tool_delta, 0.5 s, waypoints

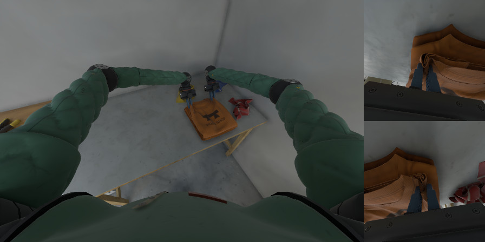R 252 686 736, 19 87 -45, 92 0 40, 12. L 63 686 651, 20 87 -46, 91 0 41, 9. Base. Head 0 53. Camera 1553, 0 80 60, 100 0 0

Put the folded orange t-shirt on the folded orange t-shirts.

R501512502503505506510 L500488502500502500513 B500500500 E500500
